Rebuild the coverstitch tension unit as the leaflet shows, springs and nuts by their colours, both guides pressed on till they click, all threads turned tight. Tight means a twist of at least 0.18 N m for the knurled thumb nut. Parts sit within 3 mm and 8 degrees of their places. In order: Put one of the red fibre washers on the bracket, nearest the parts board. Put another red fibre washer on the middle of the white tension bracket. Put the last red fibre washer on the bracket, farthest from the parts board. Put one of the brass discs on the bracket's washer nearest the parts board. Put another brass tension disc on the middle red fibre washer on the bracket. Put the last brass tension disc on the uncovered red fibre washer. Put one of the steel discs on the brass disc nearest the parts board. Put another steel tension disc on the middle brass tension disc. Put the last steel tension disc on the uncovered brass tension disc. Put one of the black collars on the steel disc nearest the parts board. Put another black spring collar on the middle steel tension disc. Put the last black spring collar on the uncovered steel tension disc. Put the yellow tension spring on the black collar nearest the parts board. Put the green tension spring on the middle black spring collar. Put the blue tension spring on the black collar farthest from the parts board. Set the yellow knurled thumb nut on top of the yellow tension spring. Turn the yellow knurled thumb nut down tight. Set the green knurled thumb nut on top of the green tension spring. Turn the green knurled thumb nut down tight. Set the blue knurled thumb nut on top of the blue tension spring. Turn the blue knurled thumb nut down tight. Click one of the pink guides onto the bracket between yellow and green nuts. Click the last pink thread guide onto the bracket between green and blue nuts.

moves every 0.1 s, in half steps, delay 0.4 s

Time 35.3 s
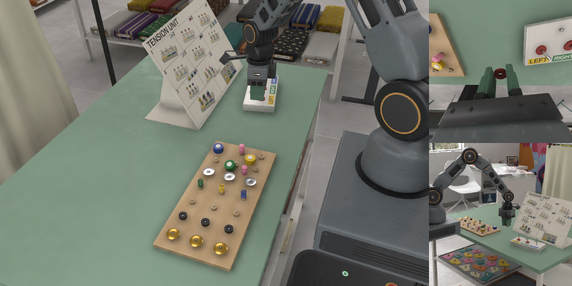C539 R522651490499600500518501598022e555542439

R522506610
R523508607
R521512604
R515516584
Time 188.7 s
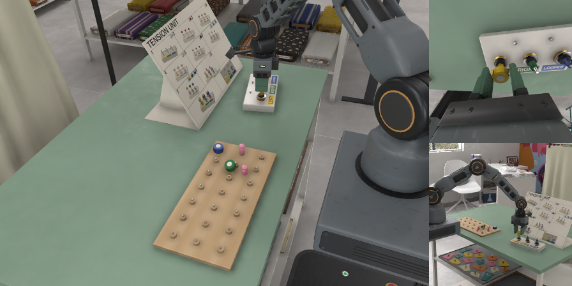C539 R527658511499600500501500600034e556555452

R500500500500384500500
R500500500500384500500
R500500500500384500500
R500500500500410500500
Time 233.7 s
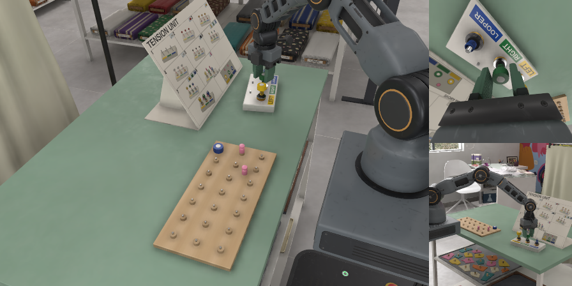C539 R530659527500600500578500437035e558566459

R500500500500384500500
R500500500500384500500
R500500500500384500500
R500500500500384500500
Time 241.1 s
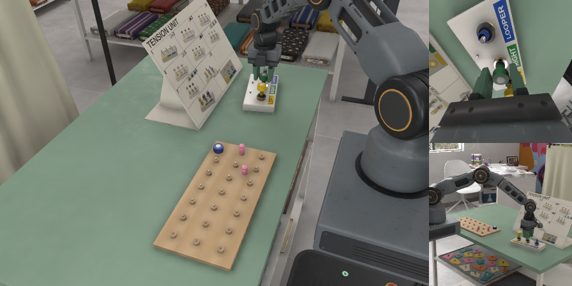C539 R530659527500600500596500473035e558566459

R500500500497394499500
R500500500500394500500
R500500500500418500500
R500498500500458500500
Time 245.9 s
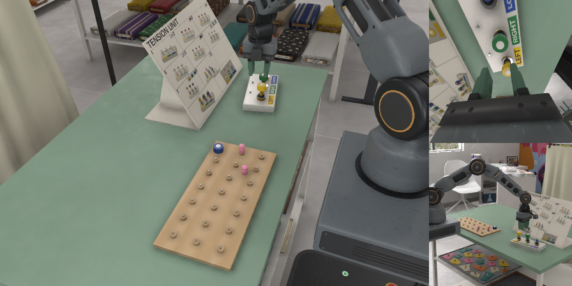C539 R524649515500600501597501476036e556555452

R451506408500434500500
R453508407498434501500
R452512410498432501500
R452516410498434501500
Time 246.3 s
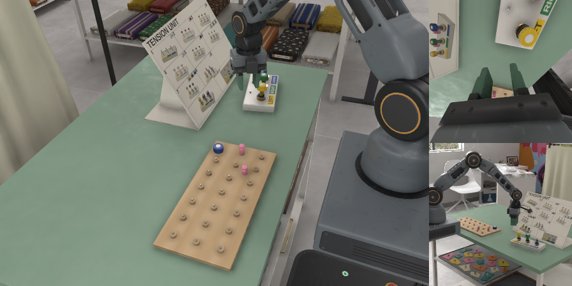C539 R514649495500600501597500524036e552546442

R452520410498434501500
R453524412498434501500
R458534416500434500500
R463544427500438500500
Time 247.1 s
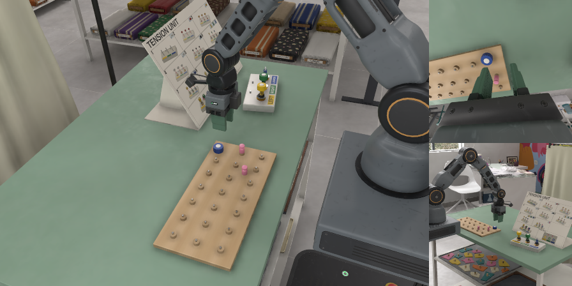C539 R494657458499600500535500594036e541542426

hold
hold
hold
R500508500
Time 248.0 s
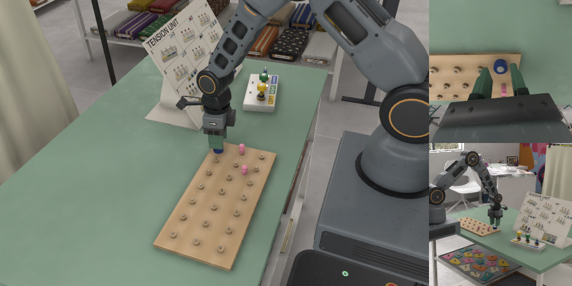C539 R491666452499600499521501598036e534548426

hold
hold
hold
R500500500500500500486
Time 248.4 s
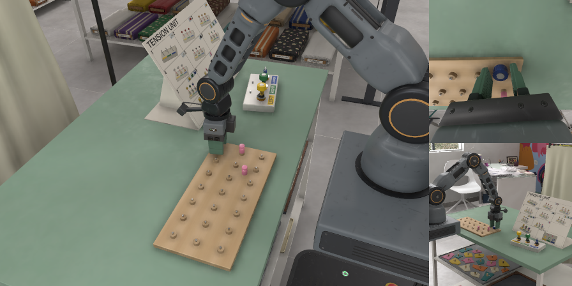C539 R491670452499600499521501598036e532551427

hold
hold
hold
hold
hold
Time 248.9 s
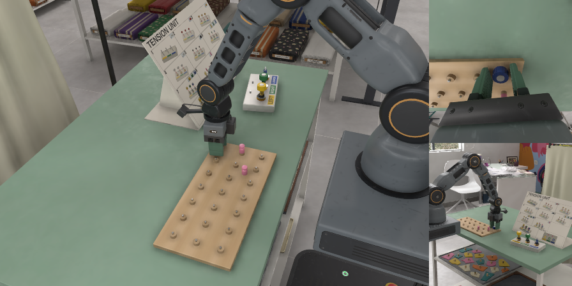C539 R491672452499600499521501598036e532551427

R501488502
R502466504
R510448520
R522440545
R532442569
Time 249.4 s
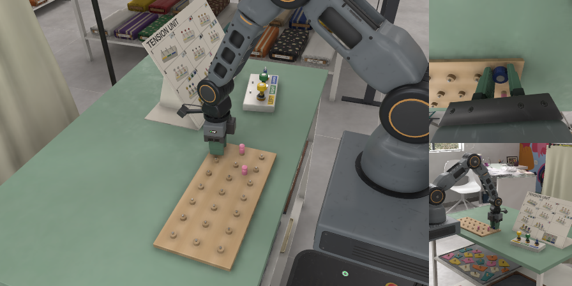C539 R491672452499600499521501598027e532551427

R538452584
R541466591502498499500
R543474595
R545480594
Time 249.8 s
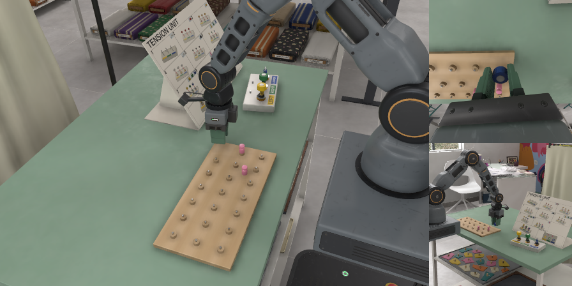C539 R493664455499600500521501598027e537546427

R543484595
R544488596
R545490598
R545492598
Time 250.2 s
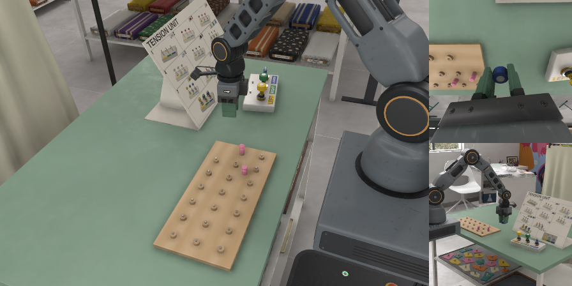C539 R501655473499600500520501598027e545544433

R544494596
R544496596
R544498596500500500500
R545500598
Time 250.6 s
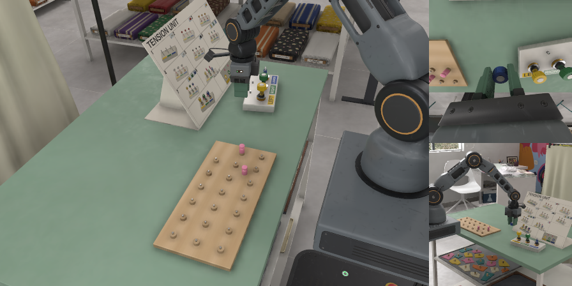C539 R511651495499600500520500598027e550548442

R547504597
R546508596
R541512591
R533516575
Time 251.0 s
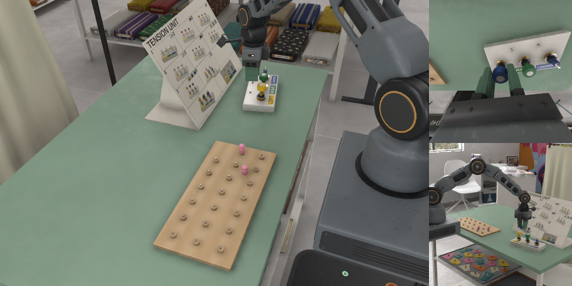C539 R520650516499600500519501598027e554556452

R522522549
R510520524
R502510508
hold
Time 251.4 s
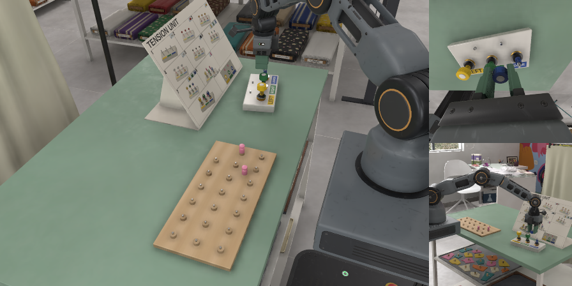C539 R530651536499600499519501598027e559571462

hold
hold
R500500500
R500502500
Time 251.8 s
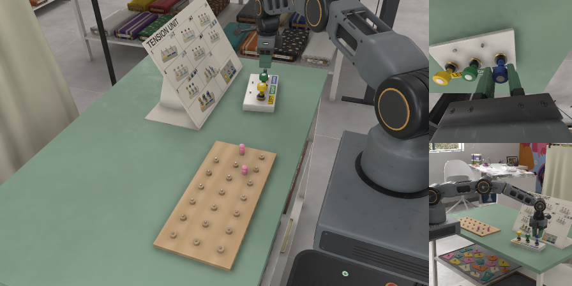C539 R533655542499600500519501598027e560581466

R500504500502500499500
R500508500
R500510500
R500510500
R500510500
R500510500
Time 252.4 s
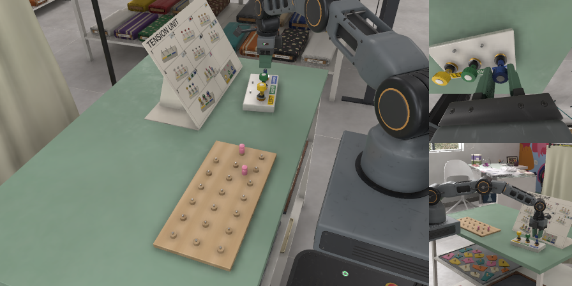C539 R533655542499600500519500598027e560581466

R500508500
hold
hold
R500506500500544500500
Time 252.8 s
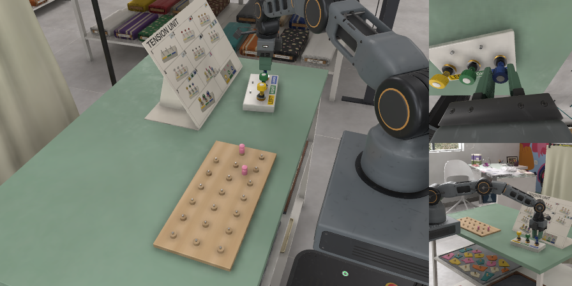C539 R533657542499600501519499598027e560582466

R500506500500588500500
R500506500500610500500
R500506500500612500500
R500506500500612500500
R500506500500612500500
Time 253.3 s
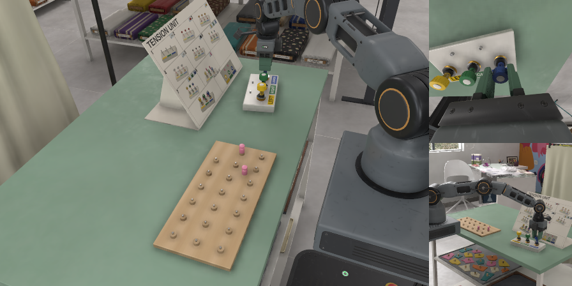C539 R533658542499600501530500596027e560582466

R500506500500612500500
R500506500500612500500
R500506500500612500500
R500506500500614500500
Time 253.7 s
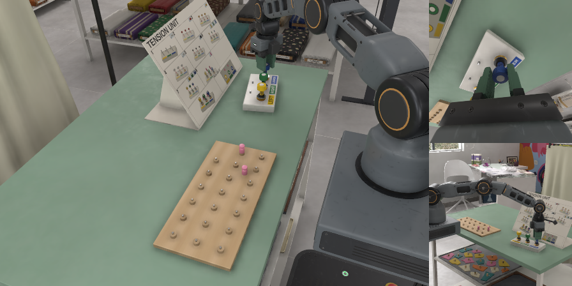C539 R533658542499600501589500546027e560582466

R500506500500614500500
R500506500500612500500
R500506500500612500500
R500506500500612500500
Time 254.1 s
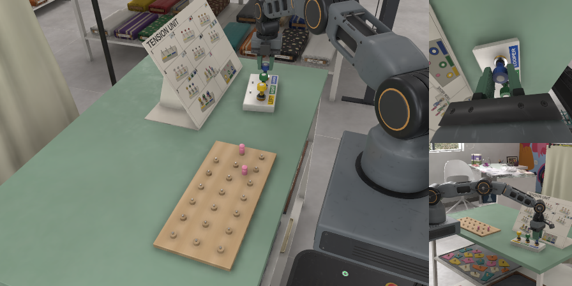C539 R533658542499600500595501469027e560582466

R500506500500612500500
R500506500500612500500
R498506501500614500500
R498506501500612500500
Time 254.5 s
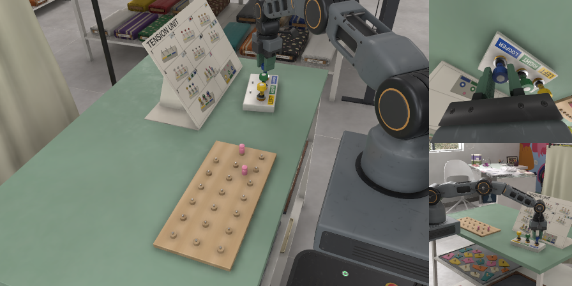C539 R533658542499600500544501410027e560582466

R498506501500612500500
R498506501500606500510
R498506501501568502508
R498506501501528502500
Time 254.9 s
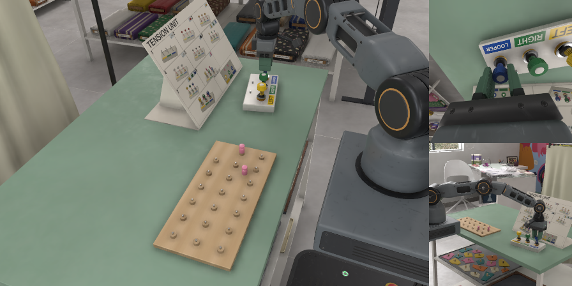C539 R533658542499600500466500406027e560582466

R498506501500506500500
hold
hold
R502498499500492500500
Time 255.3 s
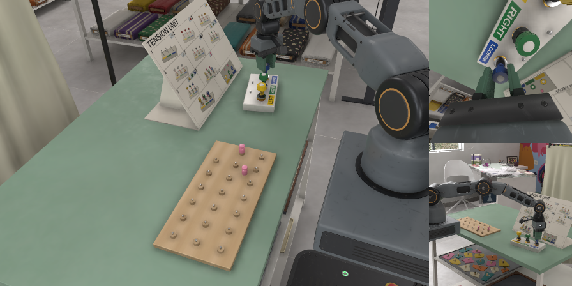C539 R533658542499600500415499448027e560582466

R501500502500454500500
R501500502500412500500
R500500500500388500500
R499500498500384500500
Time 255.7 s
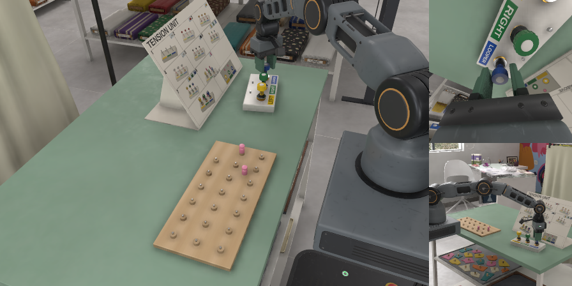C539 R533659542499600500413499450035e560583466

R500500500500384500500
R500500500500384500500
R500500500500384500500
R500500500500384500500
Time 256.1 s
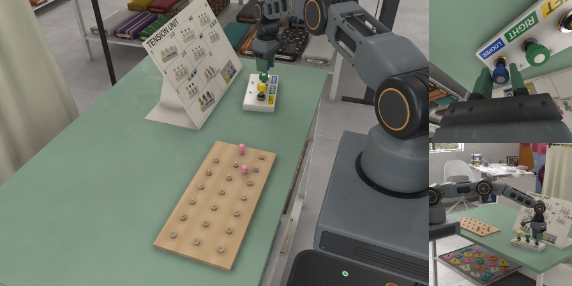C539 R533659543499600500450500414035e560583466

R500500500500384500500
R500500500500384500500
R500500500500384500500
R500500500500384500500
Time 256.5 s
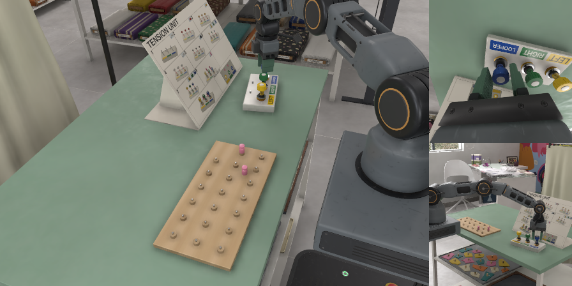C539 R533659542499600500530501405035e560583466

R500500500500384500500
R500500500500384500500
R500500500500384500500
R500500500500384500500
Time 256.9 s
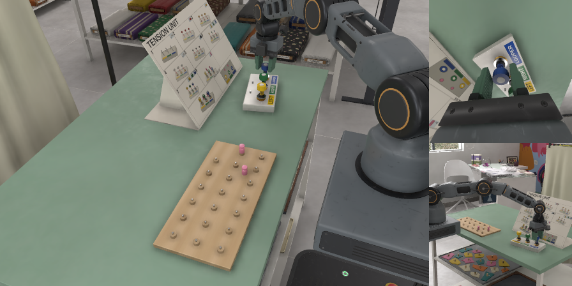C539 R533659542499600501591501459035e560583466

R500500500500386500500
R500500500500386500500
R500500500500384500500
R500500500500384500500
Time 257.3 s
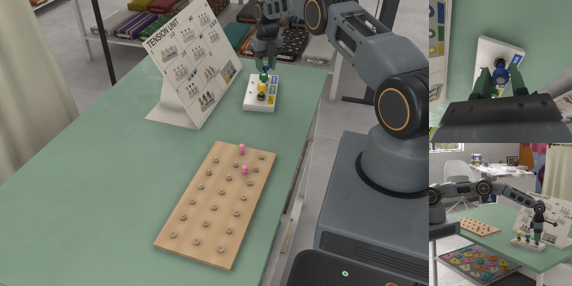C539 R533659543499600500592501540035e560583466

R500500500502384499500
R502500499502384499500
R499498498500384500500
R500498500500384500500
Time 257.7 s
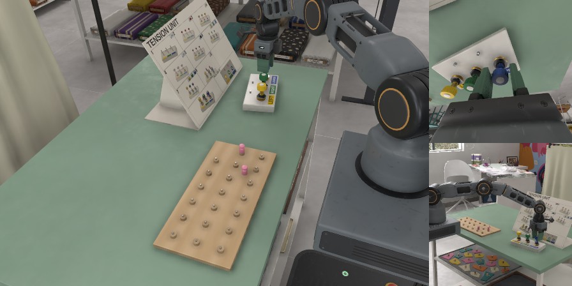C539 R533659543499600500533500594035e560583466

R500500500500384500500
R500500500500384500500
R500500500500384500500
R500500500500392500500
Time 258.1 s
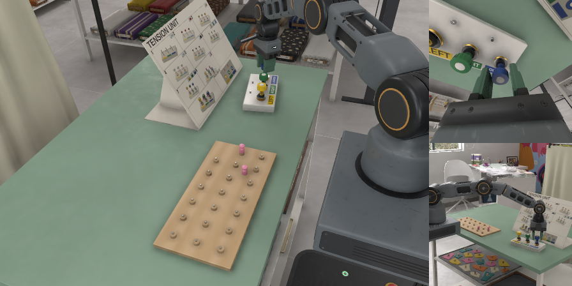C539 R533659542499600500452499588035e560583466

R500500500500430500500
hold
R500500500500496500500
hold
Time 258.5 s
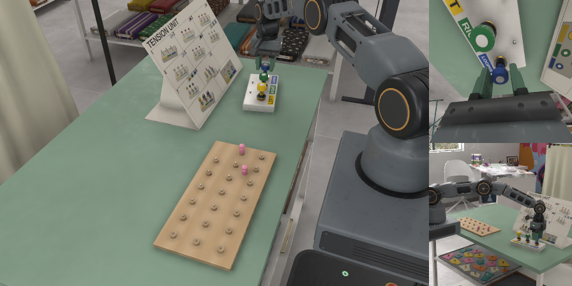C539 R533659542499600500403499523035e560583466

R500500500500500500487
hold
hold
hold
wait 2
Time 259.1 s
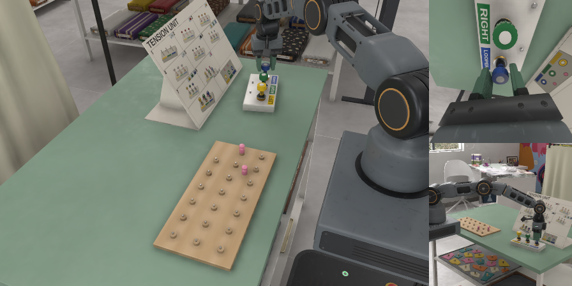C539 R533659543499600500400499492035e560583466

R500500500500508500500
R500500500500546500500
R500500500500588500500
R500500500500612500500
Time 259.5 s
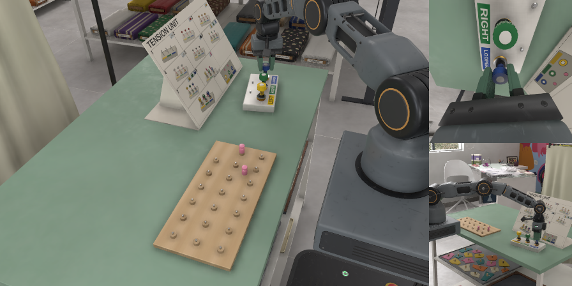C539 R533659543499600500400499492026e560583466

R500500500500616500500
R500500500500616500500
R498500501500616500500
R498500501500616500500
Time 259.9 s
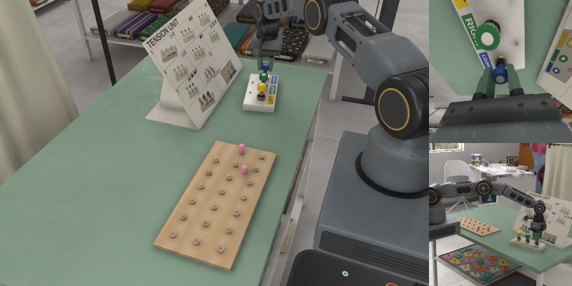C539 R533659543499600500406499533026e560583466

R498500501500616500500
R498500501500616500500
R498500501500616500500
R498500501500616500500
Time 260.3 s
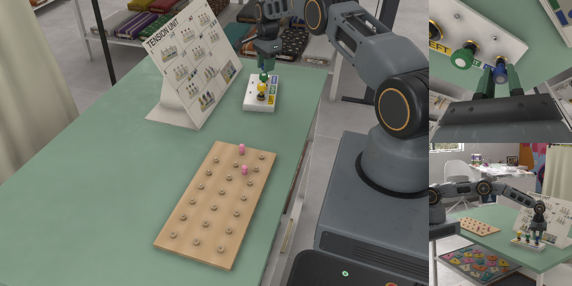C539 R533659542499600500462499592026e560583466

R498500501500616500500
R498500501500616500500
R499500503500616500500
R499500503500616500500
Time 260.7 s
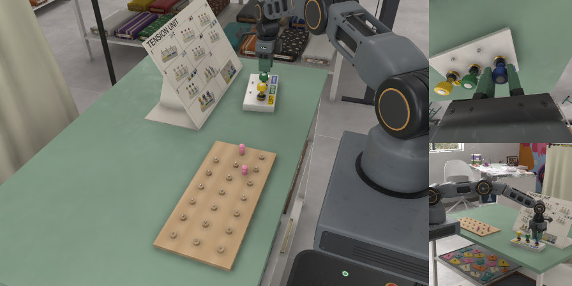C539 R533659542499600500543500590026e560583466

R499500503500616500500
R499500503500616500500
R499500503502616499500
R499500503502616499500
